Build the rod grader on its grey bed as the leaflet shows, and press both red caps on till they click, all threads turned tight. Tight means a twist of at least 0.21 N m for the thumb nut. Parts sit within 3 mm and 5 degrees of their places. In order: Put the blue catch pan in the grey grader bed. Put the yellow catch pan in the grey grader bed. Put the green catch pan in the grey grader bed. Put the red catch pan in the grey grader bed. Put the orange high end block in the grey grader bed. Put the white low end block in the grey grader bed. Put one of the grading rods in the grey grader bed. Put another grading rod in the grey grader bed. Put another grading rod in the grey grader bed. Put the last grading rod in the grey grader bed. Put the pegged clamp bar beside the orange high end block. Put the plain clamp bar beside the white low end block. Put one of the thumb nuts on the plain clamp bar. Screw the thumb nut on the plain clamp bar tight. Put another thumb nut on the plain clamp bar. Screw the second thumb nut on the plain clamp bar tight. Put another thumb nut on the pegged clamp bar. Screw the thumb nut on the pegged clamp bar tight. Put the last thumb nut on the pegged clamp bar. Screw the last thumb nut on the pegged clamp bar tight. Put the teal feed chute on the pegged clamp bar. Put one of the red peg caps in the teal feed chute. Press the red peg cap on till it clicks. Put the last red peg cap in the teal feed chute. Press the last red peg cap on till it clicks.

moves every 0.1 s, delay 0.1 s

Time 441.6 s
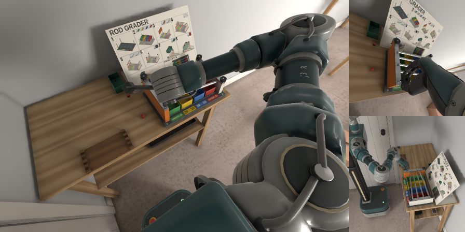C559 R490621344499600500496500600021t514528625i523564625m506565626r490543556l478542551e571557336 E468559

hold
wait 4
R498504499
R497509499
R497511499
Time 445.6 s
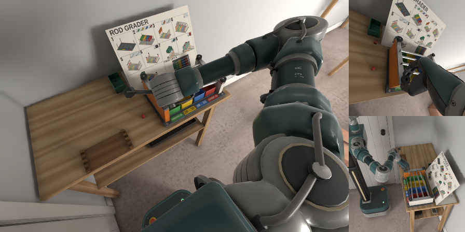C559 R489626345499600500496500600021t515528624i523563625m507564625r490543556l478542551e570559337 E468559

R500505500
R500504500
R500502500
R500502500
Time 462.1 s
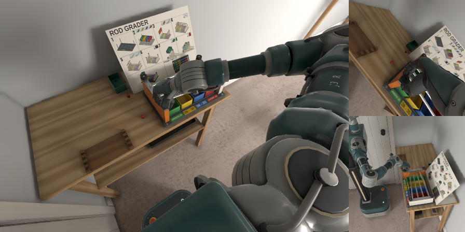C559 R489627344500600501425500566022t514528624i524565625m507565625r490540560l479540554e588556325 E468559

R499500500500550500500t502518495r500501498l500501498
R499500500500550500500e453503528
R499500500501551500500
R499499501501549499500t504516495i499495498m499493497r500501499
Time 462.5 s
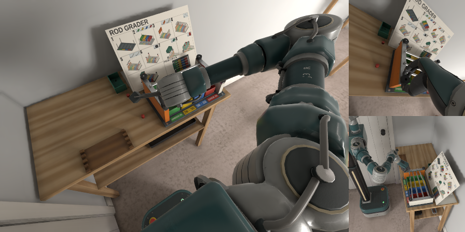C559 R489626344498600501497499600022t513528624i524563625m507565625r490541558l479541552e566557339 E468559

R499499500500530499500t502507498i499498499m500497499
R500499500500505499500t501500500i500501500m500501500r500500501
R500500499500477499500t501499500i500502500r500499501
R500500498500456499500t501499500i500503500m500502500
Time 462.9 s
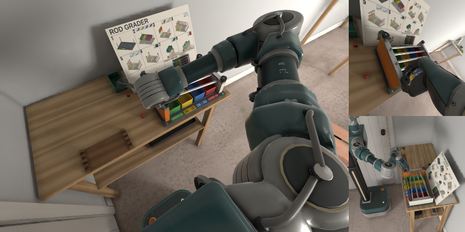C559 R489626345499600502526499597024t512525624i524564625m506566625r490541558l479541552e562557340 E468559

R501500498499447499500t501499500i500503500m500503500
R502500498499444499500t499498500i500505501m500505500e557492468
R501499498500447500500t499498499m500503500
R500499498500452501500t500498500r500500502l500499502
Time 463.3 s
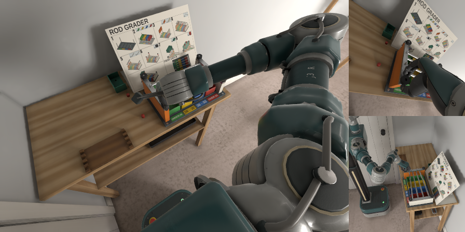C559 R489627344501600500461500592029t513524624i524567625m506569625r490540558l479541552e579556332 E468559

R500500498500458501500t502506500i500496500m500497501r500500508l500498508
R500499499500466501500t502511501i500495500m500491501
R499498499500476501500i500495500m500491500
R499498499500488501500t501499500m500494500
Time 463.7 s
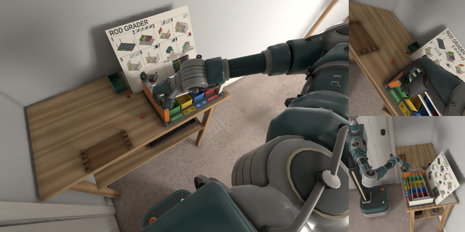C559 R489627344501600501415501552025t514527624i524566625m506567626r491540564l478539558e589555324 E468559

Rt500506498i499496499m500498499
Rt501515495i499493498m500495497r500500498l501501498
Rt501523493i499490497m499492496r500500497
Ri499490497l501501497
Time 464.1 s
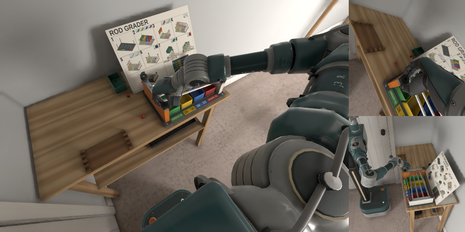C559 R489627344501600501410500543022t515528624i524565626m506564625r490541565l479539559e590555323 E468559

Rm500491496r500500497l501500497
Ri498489497m500491496r499500497
R498498498l500500498
Rt502521493r500500497l500500498
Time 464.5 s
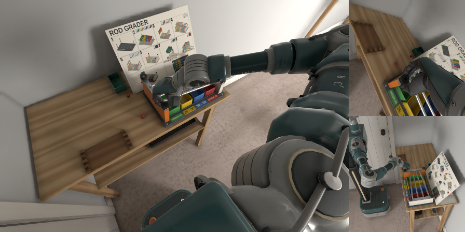C559 R489627344500600501410500543021t514528624i524565625m506564625r490540562l479540556e590555323 E468559

hold
Rr500501497l500501498e501494499
hold
hold
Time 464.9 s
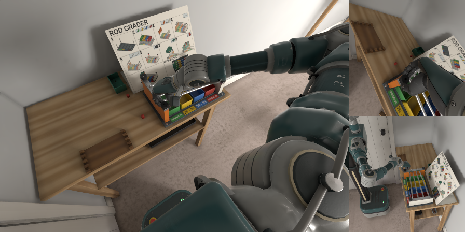C559 R489627344500600501410500543021t514528624i524565626m506563625r490541558l479541553e589554323 E468559

R499499497500515500500r500501498l500501498
R499499498500532500500
R498499498500541500500
R498499499501546500500r499501499
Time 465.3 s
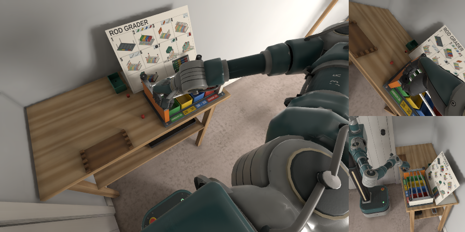C559 R489627344500600500432500573020t512529624i524564626m506564625r490542556l478542551e586555326 E468559

R498499499501549500500e461503527
R498499499501551500500
R498499500501551500500
R499499501501551500500t506521494r500501500
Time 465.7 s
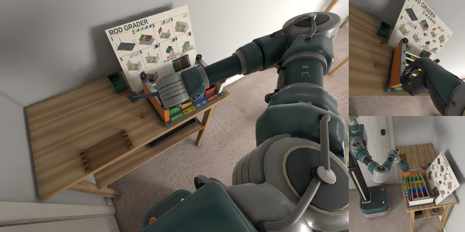C559 R489627344499600501499499600020t511528624i524563625m506564625r490542556l478542551e567557338 E468559

R499499500501540499500t504512497i499495498m500495498
R499499500500516499500t501502500i500500499m500499500r500499500
R499499499500488500500t501500500i500501500m500501500r500499500e511495496
R499499499500464500500t501499500i500502500m500501500
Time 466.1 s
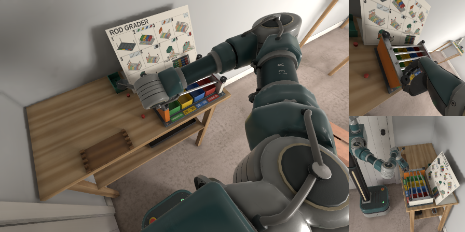C559 R489627344499600500529500596023t510527624i524564625m506565625r490542556l478542551e559559341 E468559

R499499498500450500500t501499500i500503501m500502500
R500499498501445500500t500498499i500503500m500503499
R501499498501446500500t501495499i500506500m500506499r500499502l500499502
R501499498500452500500t502496500m500505500r500499506l501498505
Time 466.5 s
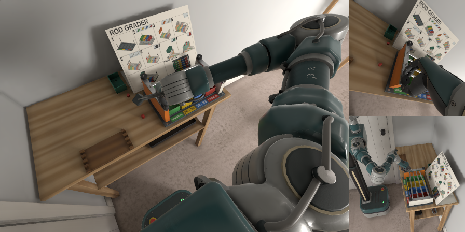C559 R489627344500600501458500591028t512524624i524567626m506567625r490542556l478542551e576556333 E468559

R501499499500456500500t504502500i500498500m500499500r500499510l501498508
R500499499500464501500t503510500i500493500m500491500r500499508
R500499499500473501500t502504500i500497500m500497500
R500499499500484501500t501507499i500497499m500498499r501500500
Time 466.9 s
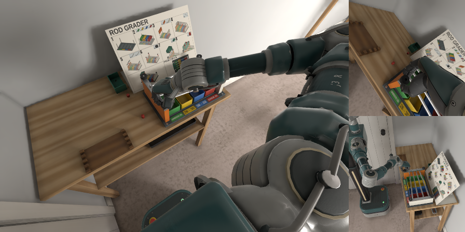C559 R489626344501600501414500551025t515526624i524566625m506566625r490540566l479539559e589555324 E468559

Rt500513497i499496499m500496498r500500497l500500498
Rt501520494i499492498m500493497
R499500499500500500500r500500497l501500497
R499500499500501500500t501519494i499492497m500492497r500500497l501501497
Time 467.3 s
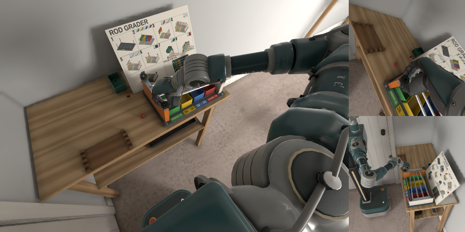C559 R489626344500600501410500543021t516529624i523564625m506565624r490540563l479539557e590555323 E468559

R499500499500513500500i499492498e497497501
R499500499500528499500r500500497l500500498
R499500499500538500500t500512497i499496499m500495499r500500497l500500498
R499500500500545500500t500514496i499495498m500494498l500500498
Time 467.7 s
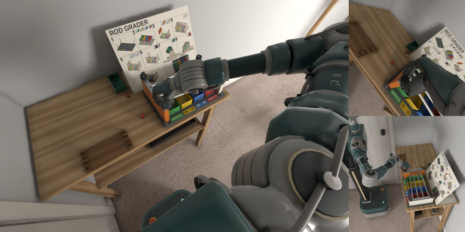C559 R489627344500600501424500565021t516529624i524563625m506565624r490540560l479540554e588554325 E468559

R499501500500549500500t501517495i499494498m499493498r500501497l500501498e463501527
R499501500501551500500t501519494i499493498m499491497l500501498
R499500500501551500500t502519494
R500500501500551499500r499501499l500501499
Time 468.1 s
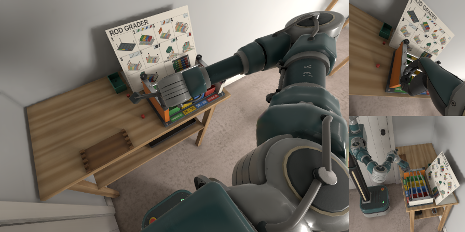C559 R489627344499600501486499599021t515529624i524563624m506565624r490541557l479541552e574555335 E468559

R500500501500544499500t502513497i499496499m500495499r500501500
R500500500501521499500t500503500i500499500m500499500r500500501
R500500499500494499500t501500500i500501500m500501500r500499501l500499501
R500500499500468499500t501499500i500502500m500502500
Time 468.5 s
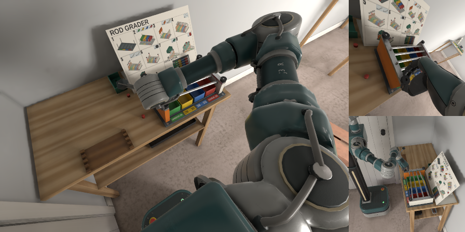C559 R489627344499600501530499595022t514527624i523563625m506565625r490541557l478542551e559559341 E468559

R500501498500451499500t500499499i500503500m500503500
R501500497500445499500t499499499i500504500m500503500
R502499497500446500500t498498499i500504500e554492469
R501499498500450501500
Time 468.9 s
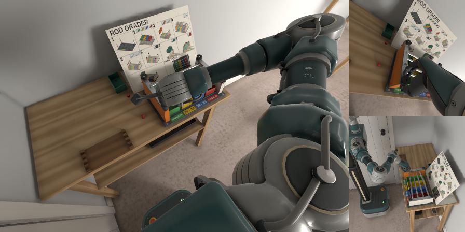C559 R489627344501600501453500588028t515525624i523567625m506569625r490540558l478541552e580555331 E468559

R500499498500454501500t500499501i500502501m501501501r500500504l501499504
R500499498500461501500t500506501i500496501m501495501r500500509l501498508
R499499499500470501500t500505501i500496501m500496501r500500508l501499507
R499499500500481501500t500507499i500497499m500496499r500500504l500500503
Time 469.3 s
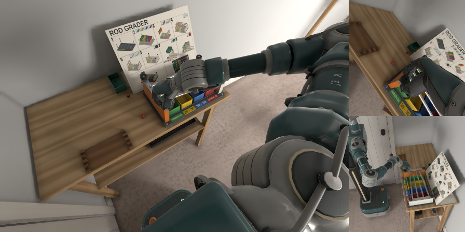C559 R489627344501600501415500553026t515526625i523567626m507567626r490540564l479539558e588554324 E468559

Rt501513496i499495498m500494497r500501498l500501498
Rt501521493i499492497m500492496r500500497
Rr500500497l501500497e500496499
Ri499491498m499491497r500500497l501501498
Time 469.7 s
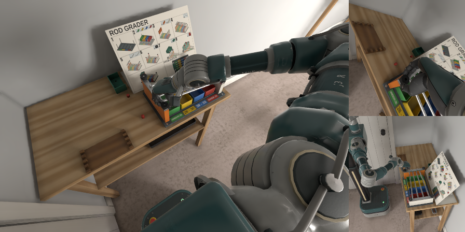C559 R489627344500600501410500543022t516528624i523565625m506565625r490540563l479540557e589554323 E468559

Rr500500497l501501498
Rt500519494r500500497l500500498
R499499498500510500500m500492497r500500497l500500498
R499500498500525499500
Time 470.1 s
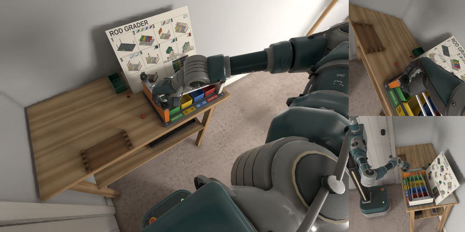C559 R489627344500600500410500544022t516528624i524565625m506564625r490540560l479540554e589553324 E468559

R499500499500536499500r500501497l500501498
R499500499501544500500t502517495i499493498m500493497l500501498
R499500499501549500500t502519494i499492498m500492497
R499500500500550500500r499501499l500501499e457503528
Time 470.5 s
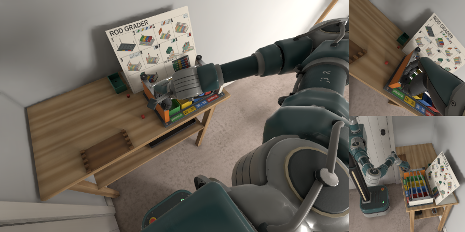C559 R489627344500600501448499585022t514528624i524565625m506565625r490541557l479541552e584555328 E468559

R499500500500550500500
R499500500501551499500t503519494r499502499
R499499500500547499500t503515496i499495498m500494498
R499499500500525499500t501505499i500498499m500498499r501500500
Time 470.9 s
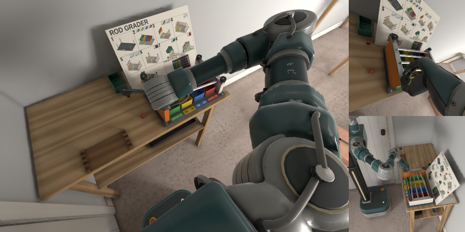C559 R489627344499600501527500596022t512528624i524564625m506565625r490543556l478542551e560558341 E468559

R500500499500499499500t501500500i500501500m500501500r500499500
R500500499500473499500t502499500i500502500m500501500
R500500498500454499500t501499500i500503500m500502500
R501500497500446499500t500498500i500503500m500502500e555491474
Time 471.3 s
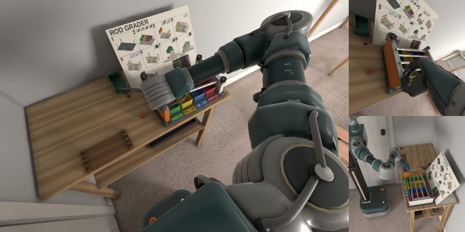C559 R489627344499600501506499600025t514525624i524565625m506566625r490542556l478542551e563558340 E468559

R502499497500445500500t499497500i500504501m500504500
R501499498500449500500t499497499i500503500
R501499498500454500500t500498500i500503500r500500502l500499501
R500500498500460501500t502506500i500495500m500495500r500498510l501497508
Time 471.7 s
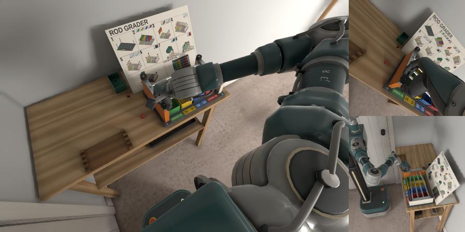C559 R489627344501600501429500570033t513522624i524569625m506570625r490542556l478542551e586554326 E468559

R499499499500468501500t502511500i500493500m500490500l501497508
R500499500500478501500t502502500i499500500m500499500
Rt501507498i499499499m500499499r500501501l500500501
Rt500515495i499496498m500496497r500500497l500500498
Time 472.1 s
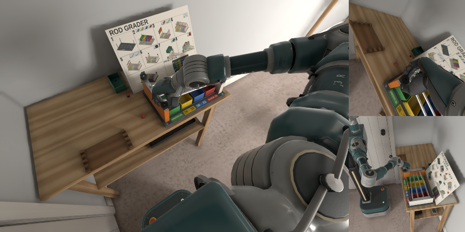C559 R489627344500600501410500543026t516526625i524566625m506566625r490540566l479539559e589554324 E468559

Rt501520494i499492498m500493497l501500497
R498499499500499500500t501518495r500500497l501501497e498494500
Ri499492498m500493498r500500497e499493501
R498499499500500500500t502518495l501501498
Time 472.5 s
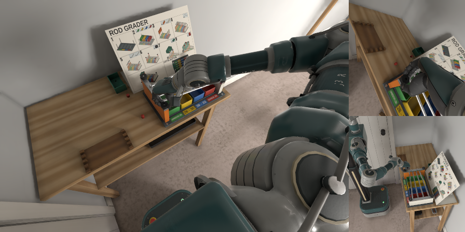C559 R489627344500600501409500542022t515528624i523565625m506564624r490540562l479540556e589552324 E468559

Rr500500497l500500498
Rl500500498
R499499498500507500500
R499500498500522500500r500501498l500501498
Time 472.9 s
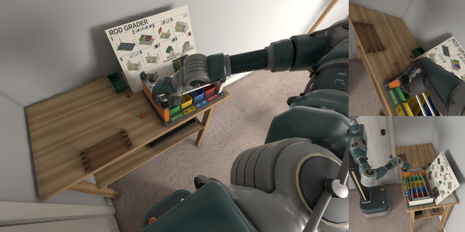C559 R489627344500600501410500543022t515528624i523565625m506564624r490540559l479540554e589552324 E468559

R499500498500534500500
R498500499500541500500
R498500499500547500500r500501498l500501499
R498500500501550500500
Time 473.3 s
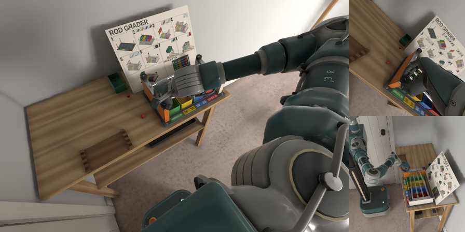C559 R489627344500600500443500582022t515528624i523565625m506565625r490541558l478541552e585554328 E468559

R498500500501551500500
R498500500501552500500r500502499
R499500501500551500500t503517495i499494498r500501500e450507520
R499499501500533499500t502508498i500498499m500497499
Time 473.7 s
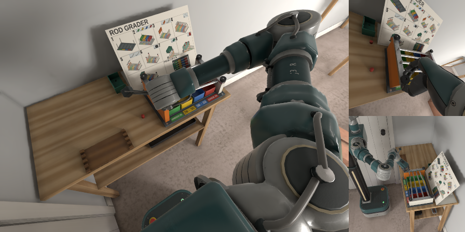C559 R489627344498600500523500597022t514528624i523564624m506565625r490543556l478542551e561558341 E468559

R499499500501507499500t501500500i500501500m500501500r500499500
R500500499501480500500t501499500i500502500r500499500
R500500499500459500500t501499500i500503500m500502500
R500499498500448499500t501499500i500503500m500502500
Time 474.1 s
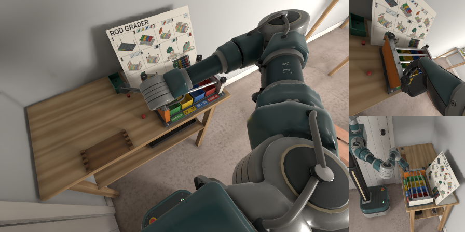C559 R489627344499600501512500599026t514525624i523565624m506566625r490542556l478542551e562557340 E468559

R500499497501444500500t500498500i500503501m500503500
R500499497500447500500
R501499498500453500500
R500499499500458501500t500504500i501498500m500498500r500499510l501497508
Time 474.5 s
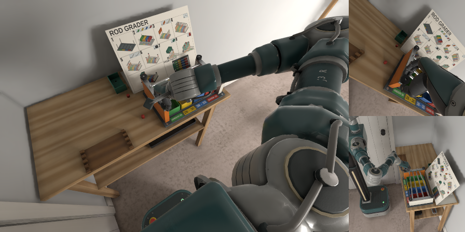C559 R489627344501600501432500573031t515523624i523569625m506569625r490541556l478542551e585555327 E468559

R500499499500466501500t500505500i501496500m500493500
R500498499500475501500t500505500m500496500
R500499499500487501500t500501500i500496500m500496500
R499500499500496501500t500499500i500496500m500502500
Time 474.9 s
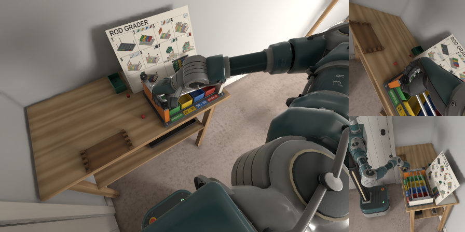C559 R489627344501600501410500543024t515526625i524565625m506566625r490540566l479539559e589554324 E468559

Ri500495500
Rt500507499i499499500m500498500
Rt500515497i499497499m500493498r500500497l500501498
Rt500514497l501500497
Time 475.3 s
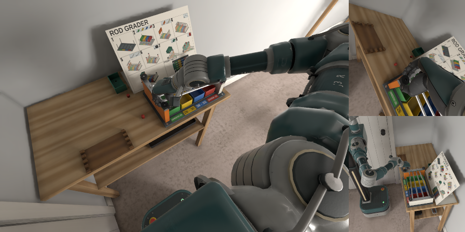C559 R489627344500600501409500542024t516526625i524563626m506565625r490540566l479539559e590554324 E468559

R501500499t500511497m500496498
Rt500512497i499496498m500495498r500500497l501500497
R500501499t500513496i499494498m500494498
Rt500515496i499493498m500492498r500500497l500500498
Rt500516495m500492497r499500497l500500498
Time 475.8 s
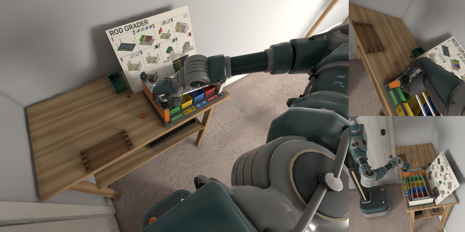C559 R489627344500600501409500542021t516528624i524564625m506565625r491540561l480539555e590554323 E468559

Rt501519494i498491497m499491496l500500498
R500501499500510500500r500501497l500501498e498497501
R500501499500525499500
R500501499500535500500m500491497r500501498l500501499
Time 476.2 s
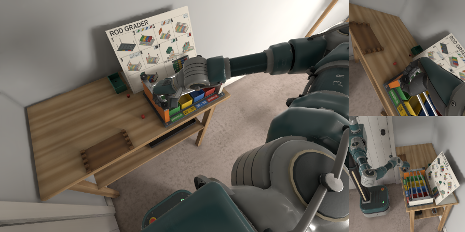C559 R489628344500600501414500552021t516529624i523564625m506565625r490541558l479540553e589554324 E468559

R500501500500542500500
R500501500500547500500e468504524
R499501500501550500500t500518495r500501499l500501499
R500501500501551500500
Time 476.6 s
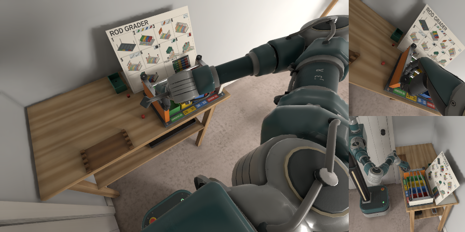C559 R489627345499600500462499593021t516528624i523563625m506564625r490541557l479540552e581555331 E468559

R500501501500551499500e447505525
R500500501500548499500t500516496i499494499m500493498r500501499
R500500500500528499500t500506498i500498499m500498499r499500500
R501501499500502499500t501500500i500501500m500501500r500499500
